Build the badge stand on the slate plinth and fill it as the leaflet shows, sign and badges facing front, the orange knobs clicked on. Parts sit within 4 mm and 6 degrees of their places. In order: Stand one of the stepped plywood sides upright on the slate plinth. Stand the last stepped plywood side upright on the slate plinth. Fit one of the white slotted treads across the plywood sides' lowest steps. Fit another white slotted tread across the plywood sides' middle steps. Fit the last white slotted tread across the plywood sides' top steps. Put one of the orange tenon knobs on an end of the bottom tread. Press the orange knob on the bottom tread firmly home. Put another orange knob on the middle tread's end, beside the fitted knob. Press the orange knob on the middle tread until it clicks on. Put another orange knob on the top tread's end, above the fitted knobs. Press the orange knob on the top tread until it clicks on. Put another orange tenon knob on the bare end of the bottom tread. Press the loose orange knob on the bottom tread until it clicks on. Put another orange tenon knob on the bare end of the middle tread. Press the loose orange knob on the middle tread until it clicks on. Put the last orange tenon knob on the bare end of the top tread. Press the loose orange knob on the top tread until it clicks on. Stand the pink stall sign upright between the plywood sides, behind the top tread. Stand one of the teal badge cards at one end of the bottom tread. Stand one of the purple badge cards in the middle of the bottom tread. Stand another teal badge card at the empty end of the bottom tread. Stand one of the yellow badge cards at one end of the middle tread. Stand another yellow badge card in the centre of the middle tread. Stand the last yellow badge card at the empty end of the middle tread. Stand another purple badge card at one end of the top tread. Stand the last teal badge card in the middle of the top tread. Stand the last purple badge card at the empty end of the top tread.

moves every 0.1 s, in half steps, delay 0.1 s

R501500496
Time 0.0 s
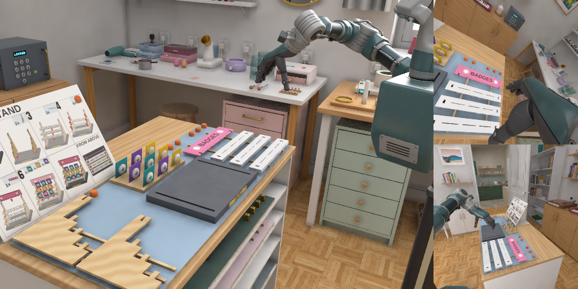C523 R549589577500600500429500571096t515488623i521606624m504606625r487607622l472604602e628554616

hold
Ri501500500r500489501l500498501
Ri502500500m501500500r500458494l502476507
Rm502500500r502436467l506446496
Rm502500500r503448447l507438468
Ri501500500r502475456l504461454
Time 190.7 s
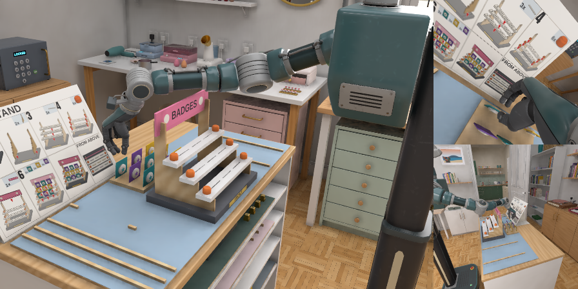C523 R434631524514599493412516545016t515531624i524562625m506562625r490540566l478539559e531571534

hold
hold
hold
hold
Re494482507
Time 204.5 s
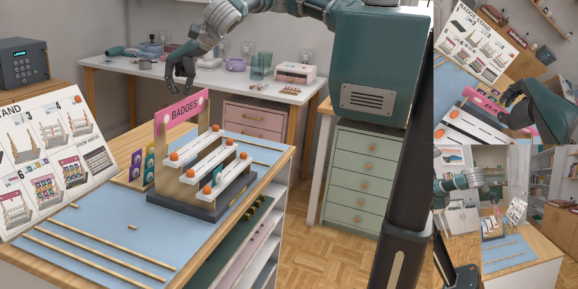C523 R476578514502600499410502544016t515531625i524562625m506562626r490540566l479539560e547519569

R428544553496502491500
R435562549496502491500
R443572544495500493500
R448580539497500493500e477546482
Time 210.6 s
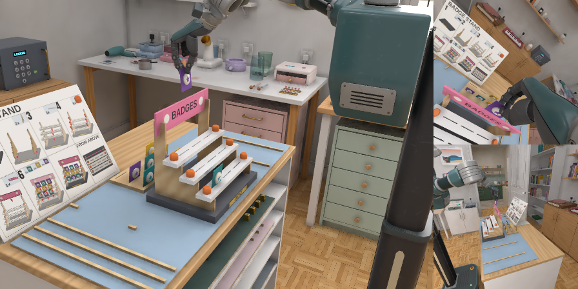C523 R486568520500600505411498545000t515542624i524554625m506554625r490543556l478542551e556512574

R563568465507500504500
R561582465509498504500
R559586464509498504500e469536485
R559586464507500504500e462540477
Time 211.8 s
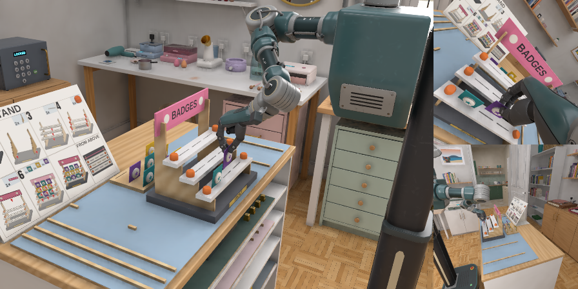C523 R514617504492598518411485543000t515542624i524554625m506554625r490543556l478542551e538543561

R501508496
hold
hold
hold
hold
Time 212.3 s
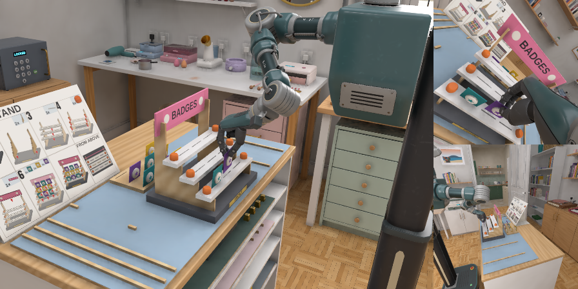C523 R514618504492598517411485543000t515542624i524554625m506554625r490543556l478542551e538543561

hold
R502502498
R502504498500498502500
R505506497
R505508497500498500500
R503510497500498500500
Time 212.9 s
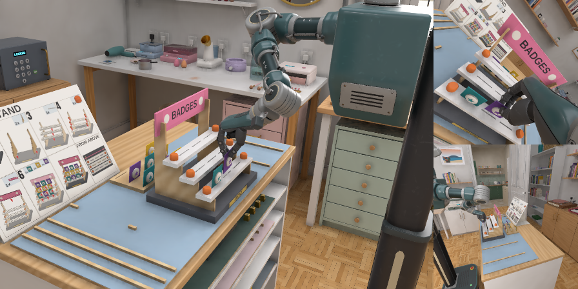C523 R515619504491598517411485542000t515542624i524554625m506554625r490543556l478542551e538544561

R500510498
R500508498
R499506496498500502500
R500506492
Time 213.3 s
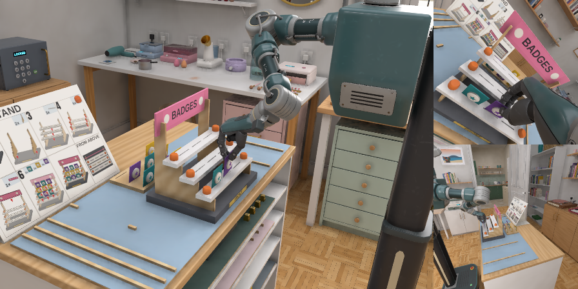C523 R514621504491598517410485542000t515542624i524554625m506554625r490543556l478542551e538545561

R499504494495500503500
R501502496493500505500
R504502501491500504500
R503504503491498504500
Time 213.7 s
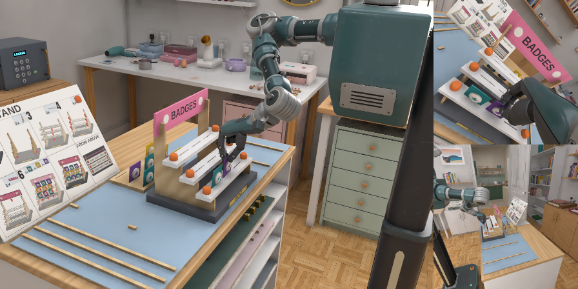C523 R514622503488599512411484542000t515542624i524554625m506554625r490543556l478542551e540546563

R503506503491500504500
R503506505493500503500
R503504505494500501500
R502504502496500499500
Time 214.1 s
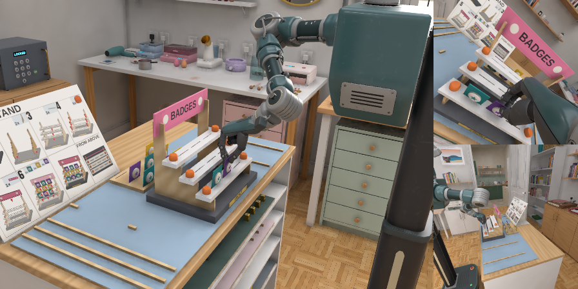C523 R515623504486599506411485543000t515542624i524554625m506554625r490543556l478542551e544547567

R500504500498500498500t500511496e501490504
Re498490502
hold
hold
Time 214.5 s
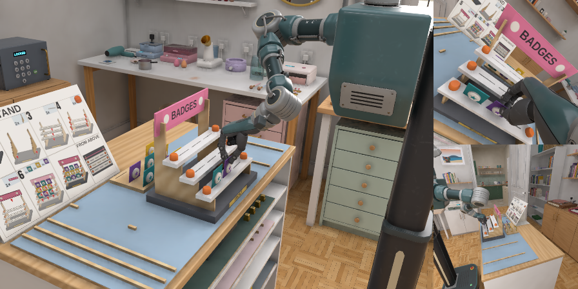C523 R515624505487599505411487543000t515542624i524554625m506554625r490543556l478542551e544546567

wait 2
Rt500510497m500494497
Rt500505499i499497499m500497499
Rt500500499i500501500m500501500
Rt500499500
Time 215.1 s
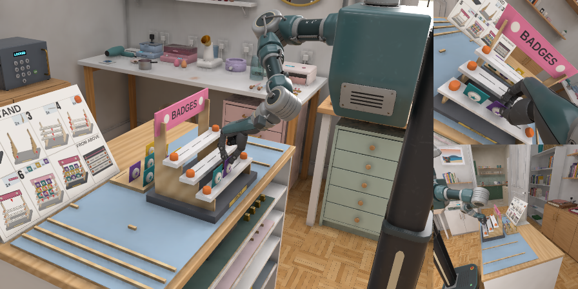C523 R515624505487599505411487543000t514541624i524554625m506554626r490543556l478542551e544546567

Rt500498500i500502500m500502500
Rt500498500i500502500m500502500
Rt500496500i500504500m500504500
Rt500495500i500504500m500504500r500498504l500498504
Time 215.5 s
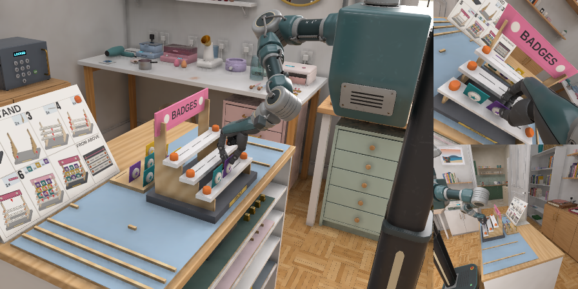C523 R515624505487599505411487543003t514539624i524557625m506557626r490543556l478542551e544546567

Rt500495500r500499504l500499503
Rr500498507l501498506
hold
R503492497r500500504l500500503
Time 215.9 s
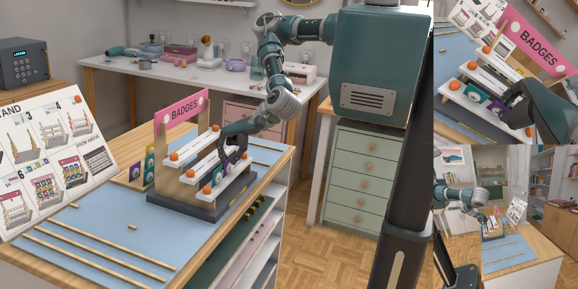C523 R515624505487599505411487543011t514534624i524560625m506560626r490541562l479540556e544546567

R505482497r500500502l500500502
R503470497r500500502l500500502
R499460496498500498500t501498501i500501500m500501500
R485450501499500496500i500502500m500502500e508454512
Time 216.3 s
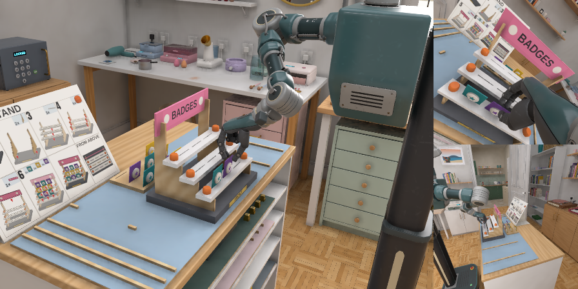C523 R515619505488599505411487543012t514534624i524560625m506560626r490541565l479539559e545542568

R468440507497500493500r500499501e513438515
R452428514496502489500t500499500
R445420518497502487500
R446412520494500488500e533426516
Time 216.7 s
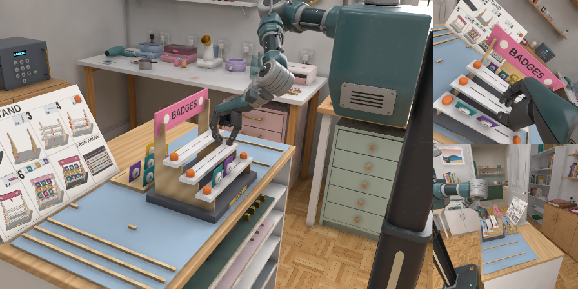C523 R507606507494600503410494544016t515531625i524562625m506562626r490540566l479539559e548528571

R448410521494500488500e534428514
R447410525494500488500
R445416526494500488500
R441430532494500488500
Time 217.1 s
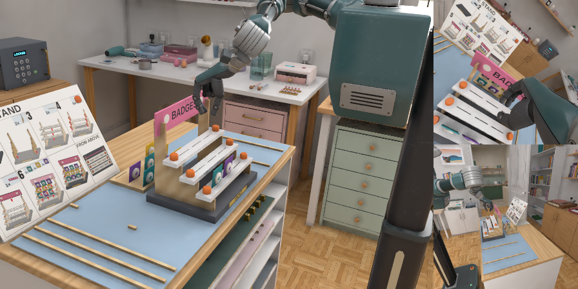C523 R496587513503600499410504544016t515531625i524562625m506562626r490540566l479539559e555515574

R437448535494500488500
R430474537492500488500e495494495
R424496538493500486500
R424520538495500487500
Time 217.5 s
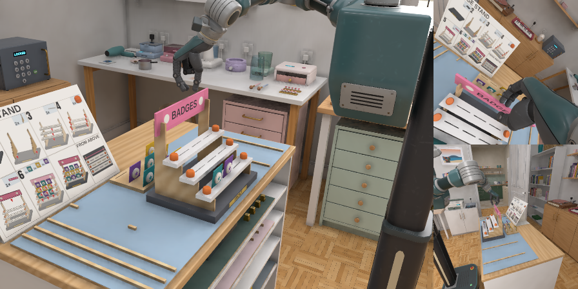C523 R482578521513599493411515544016t515531625i524562625m506562626r490540566l479539559e554513572

R428544537494502488500
R435564534494502488500
R444578528494500488500e460548476
R451586524496500489500
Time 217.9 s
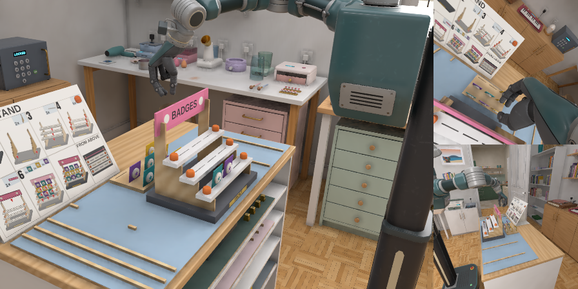C523 R466588529524596488414526543016t515531625i524562625m506562626r490540566l479539559e545522568

R456592523496500491500
R456594521496500491500
R458594521496502491500
R461592518496502491500
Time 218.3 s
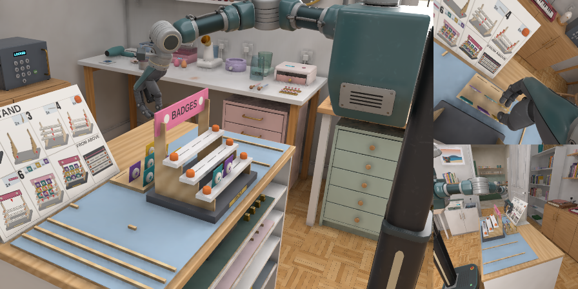C523 R456607534532593484416536542016t515531625i524562625m506562626r490540566l479539559e537536560

R468590515496500491500e460564442
R482582508499500494500
R498568500500500498500
R510548494
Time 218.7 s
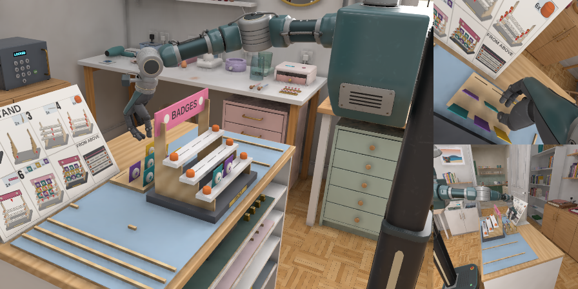C523 R450626537538591482419542541016t515531625i524562625m506562626r490540566l479539559e531548551

R510530494
R507514495
R503504495
hold
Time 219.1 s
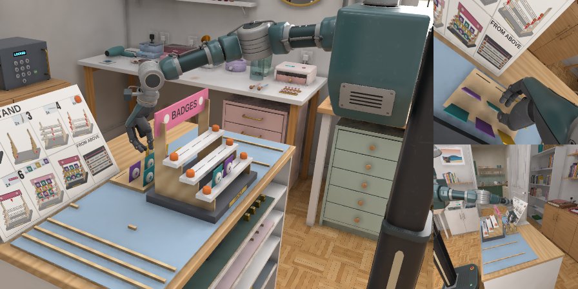C523 R452632536537591482419542541016t515531625i524562625m506562626r490540566l479539559e532550551

hold
R505504495
R507510495
R510520494
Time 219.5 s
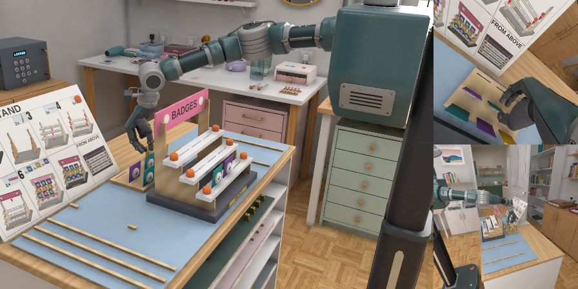C523 R452633536537591482419542541016t515531625i524562625m506562626r490540566l479539559e532551551

R512526492
R512524492
R508514494
R505506495500502500500
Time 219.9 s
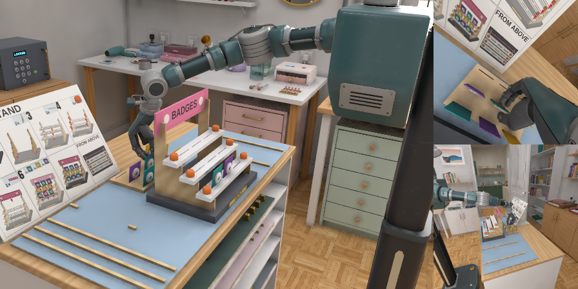C523 R454638535537591482419542541016t515531625i524562625m506562626r490540566l479539559e533553551

hold
hold
Rt500504500i500497500m500496500
Rt500506500i500495500m500494500
Rt500506500i500495500
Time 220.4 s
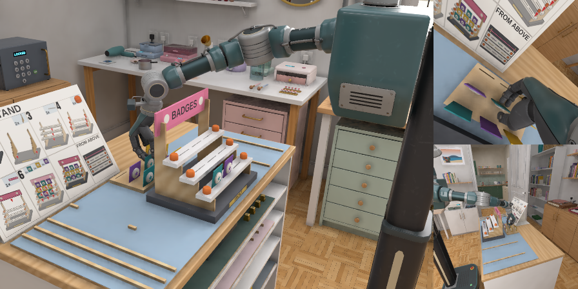C523 R454638535537591481419542542013t515533625i524561626m506560626r490540566l479539559e533554551

Rt500506500i500494500m500494500
Rt500505500i500494500m500494500
Rt500505500i500494500m500499499
Rt500504498i499498499m500497498
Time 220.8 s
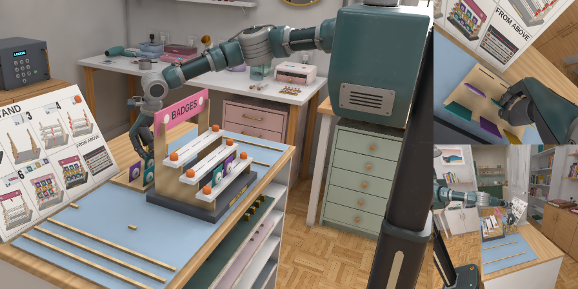C523 R454638535537591481419542542003t515537625i524555626m507556627r490540566l479539559e533554551

Rt501510496i499497498m499494497r500501498l500500499
Rt501515494i498494497m499492497r500500497l501500497
Rt502515494i498493497m499492496
Rr500500497
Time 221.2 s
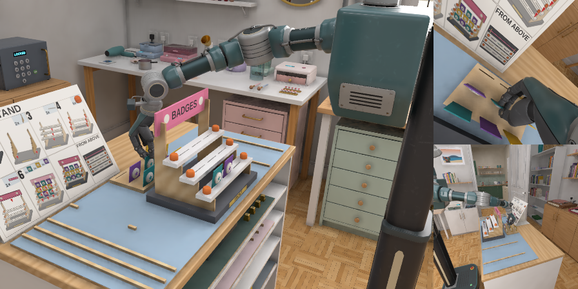C523 R454638535537591481419542542001t515539624i524555626m506555626r490540564l479539557e533554551

Rt502514495m500491496r500500497l500500498
Rl500500498
Rr500500497l500500498
Rl500501498
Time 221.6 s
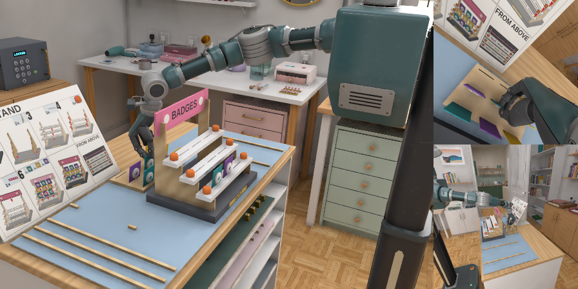C523 R454638535537591481419541542000t515539624i523554625m507556626r491540561l479539555e533554551

R503498495r500500497l500501498
R503490497
R501476496r499501498l500501498
R500456498e493474503
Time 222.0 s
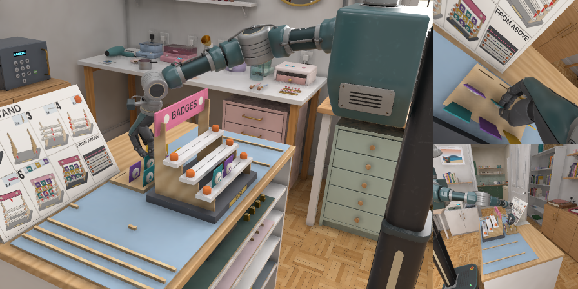C523 R454637535537591481419541542000t515540624i523554625m507556626r491540558l479540553e533552552

R500438498
R504418501502500500500t501511496i499493497r500502499l500501499
R510404500502500502500
R521396499503500505500e524434538
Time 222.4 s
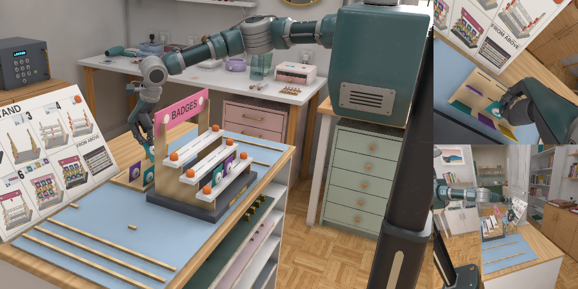C523 R454622535537591482419541542000t515542624i523554625m507554625r490542557l478542551e535542557

R530396497505498507500
R534398494505498507500
R534400494505500507500
R536400494505500507500e538440529
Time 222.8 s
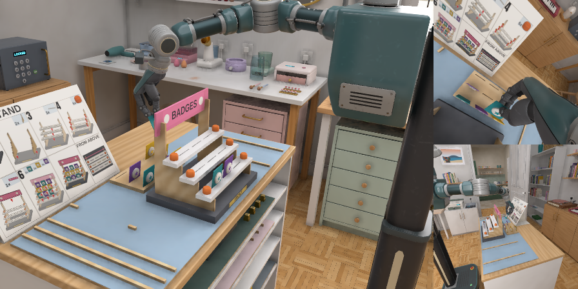C523 R460600535531594485416535543000t515542624i524554625m507554625r490542556l478542551e542528566

R539400492506500508500e539440525
R543402491506500508500e538444521
R548406488506500508500e541448520
R555418486506500510500e545456521
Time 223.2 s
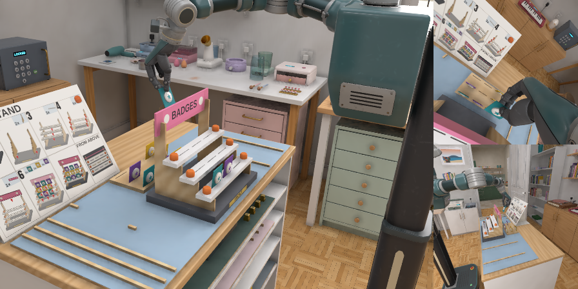C523 R469579534525596490414527544000t515542624i524554625m507554625r490542556l478542551e552515571

R559434483506498510500e546464521
R566460480508498508500e545474521
R571484477510500509500e541484520
R575512476510500509500e537496519
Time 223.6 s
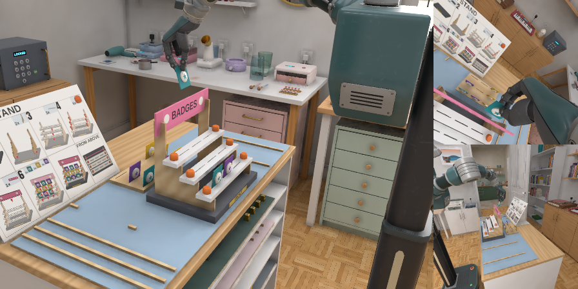C523 R482567532517598496412517545000t515542624i524554625m507554625r490542556l478542551e562508576

R577536477510498509500e534504520
R575560478510498509500
R571574477512500509500
R565582478512500509500
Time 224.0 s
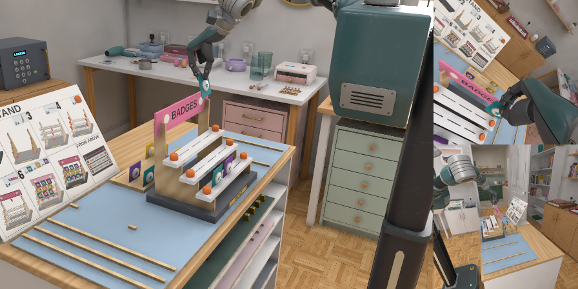C523 R498577528509599504411507545000t515542624i524554625m507554625r490542556l478542551e566511579

R561586477512500509500
R561588477510500509500e476546499
R559588475510498510500e468552495
R558586472509498512500e461566489
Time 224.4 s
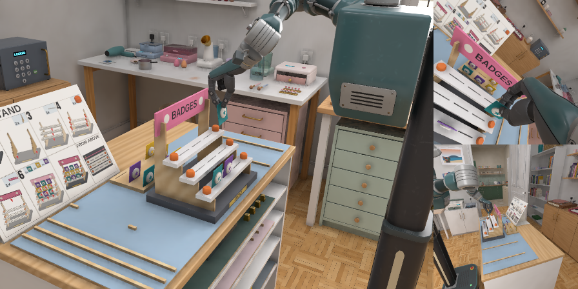C523 R511596524502599512411496545000t515542624i524554625m507554625r490542556l478542551e561522579

R554584471509498514500e458576484
R540576476508498512500
R524564483505498507500
R512546491
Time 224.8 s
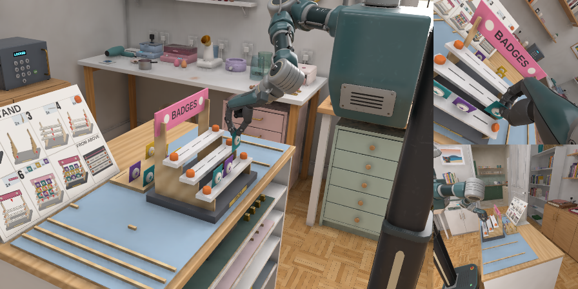C523 R521613519493598517411486543000t515542624i524554625m507554625r490542556l478542551e553538575

R505528495
R500512498
Rt500510496i499494498r500501499
hold
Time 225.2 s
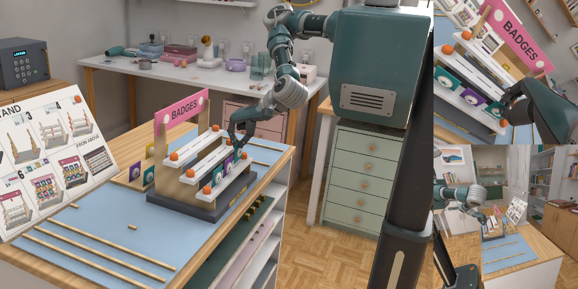C523 R522618519492598518411485543000t515542624i524554625m507554625r490542556l478542551e553541575

hold
hold
hold
R502502498
R503504497502498502500
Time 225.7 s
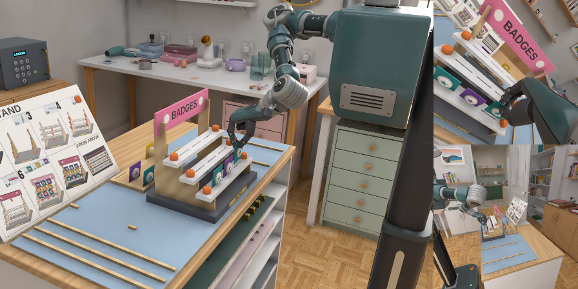C523 R522618519492598518411485543000t515541623i524554625m507554625r490543556l478542551e553541575

R503506497501496504500
R505506497501494504500
R505508497503496505500
R503508497e504514501
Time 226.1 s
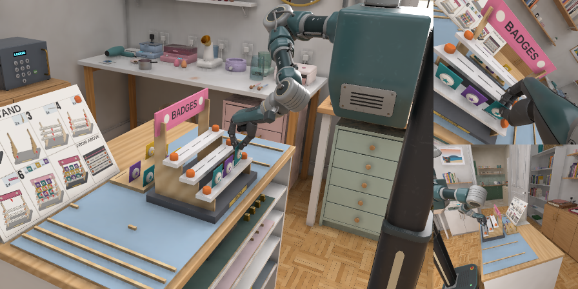C523 R522620519488598519410481540000t515541623i524554625m507554625r490543556l478542551e553543575

R501510496502498502500e513520507
R498508498e516518510
R499506496498500502500
R498504491496500501500
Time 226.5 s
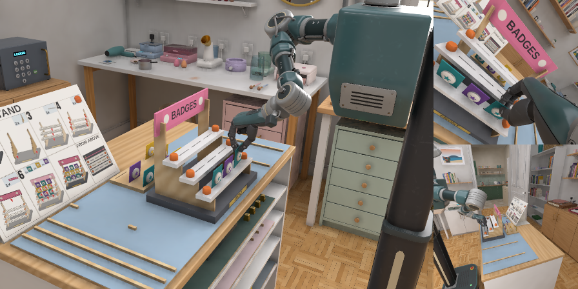C523 R522621519487597518410480540000t515541623i524554625m507554625r490543556l478542551e555546576

R501500496500500500500
hold
hold
R500500498
